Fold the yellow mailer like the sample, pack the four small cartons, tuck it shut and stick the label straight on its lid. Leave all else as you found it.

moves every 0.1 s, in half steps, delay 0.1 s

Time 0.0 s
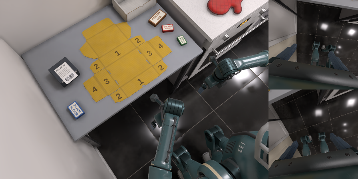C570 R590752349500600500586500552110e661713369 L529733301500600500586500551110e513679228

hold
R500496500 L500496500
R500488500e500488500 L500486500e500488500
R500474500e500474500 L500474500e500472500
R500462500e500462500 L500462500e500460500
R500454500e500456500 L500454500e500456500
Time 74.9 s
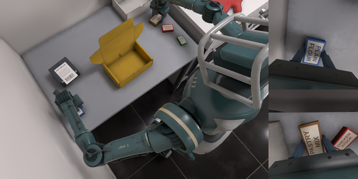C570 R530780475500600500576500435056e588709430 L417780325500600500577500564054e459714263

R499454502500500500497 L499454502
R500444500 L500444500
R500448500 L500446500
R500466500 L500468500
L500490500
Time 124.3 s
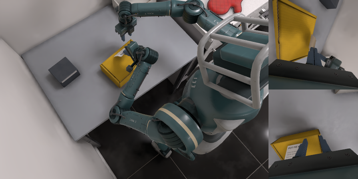C570 R483751420500600500570500571039e558689414 L483739392449570550450429549000e479740309

L500512497
L502524494500498500500
L509530487
L517532480
L518534481
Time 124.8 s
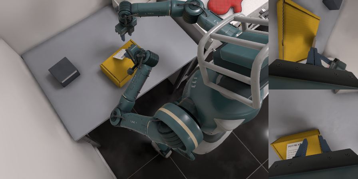C570 R483751420500600500570500571039e558689414 L484744390449571549449429549000e480742306

L517538483
L513540485e505512476
L510538490e504510478
L507534493e511512481
L505528496500500500513e516516484
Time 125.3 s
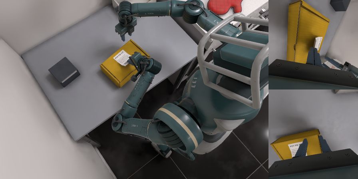C570 R483751420500600500570500571039e558689414 L488754386449571549449429549000e482746300

L502518497
hold
hold
hold
hold
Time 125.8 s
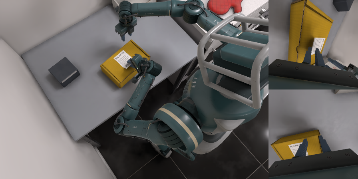C570 R483751420500600500570500571039e558689414 L488757385449571549449429549013e484748297

hold
hold
L497498500
hold
hold
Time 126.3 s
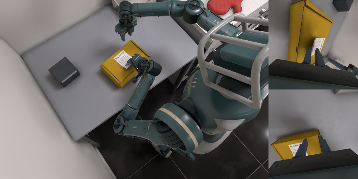C570 R483751420500600500570500571039e558689414 L488757385449571549449429549013e484748297

hold
L510488490
R497502493 L521474481e514508505
R485508460 L525466479e516508509
R472516423 L515466479500500500508
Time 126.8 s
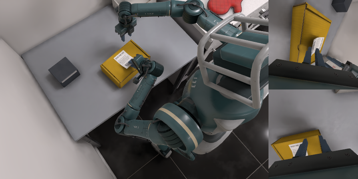C570 R483751419500600500570500571039e558689414 L491753383449571549449429549013e485749298

R466518404 L484464474
R466522409 L455462467500498500513
R475532435 L435466463e463480459
R487542463 L428474460500500500510e458476445
R495540487 L424480458e462474433
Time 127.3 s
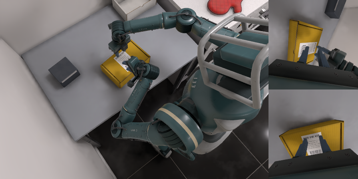C570 R475758398500600500570500571039e550692404 L482744374449570549449429549034e481747294

R498528496 L421486456500500500511e469474426
R500514500 L421488453e472470423
L419488454500500500512e476468424
L418488456e480464424
L423490457
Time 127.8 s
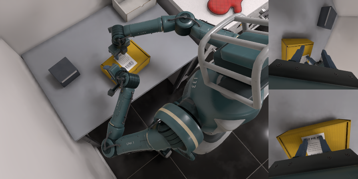C570 R475762397499600501570500571039e549695402 L461739362449570549449429549060e472739274

L453494473
L483498493
hold
hold
hold
hold
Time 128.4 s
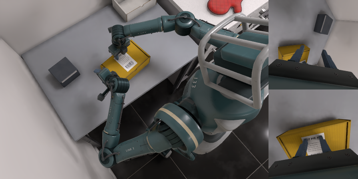C570 R475762397499600501570500571039e549695402 L453738357449570549449429549060e470734264

hold
L499504502
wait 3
R500486500
R503468495
R526474474
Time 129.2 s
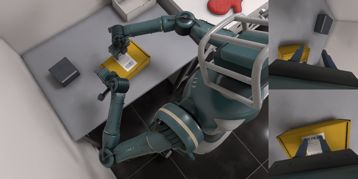C570 R475761397500600500570500571039e549695403 L452739358449570549449429549060e470734264

R545502454
R536526467
R514536488
R501526498
R500506500
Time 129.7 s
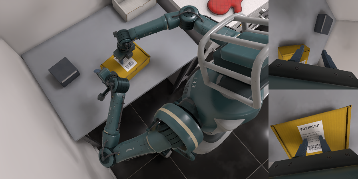C570 R482762390500600500570500571039e553694409 L452739358449570549449429549060e470734264

R500486500
R503466495
R524472473
R544500455
R534526466
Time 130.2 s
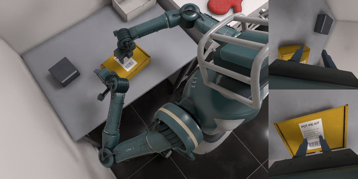C570 R484758388500600500570500571039e555691411 L452739357449570549449429549060e470734264

R514536488
R501526498 L498500499
R500502500
R500468500
R502430501498500499510
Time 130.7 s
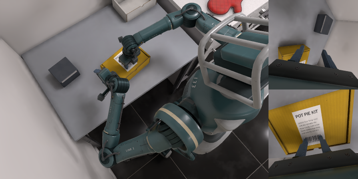C570 R488763383499600500570500571039e556693412 L452739357449570549449429549060e470734264

R513414507
R525420513500500500515
R532424518
R530428517
R519456508
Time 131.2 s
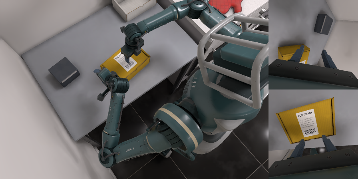C570 R493743386500600500570500571060e561683417 L452739357449570549449429549060e470734264

R506486502
hold
hold
hold
hold
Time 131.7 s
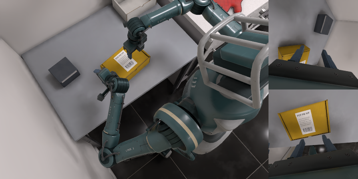C570 R495737387500600500570500571060e563680419 L452739357449570549449429549060e470734264

hold
hold
hold
hold
hold
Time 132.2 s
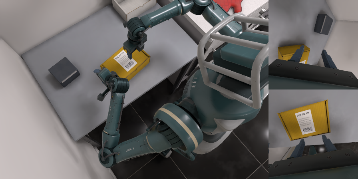C570 R495737387500600500570500571060e563680419 L452739357449570549449429549060e470734264

done
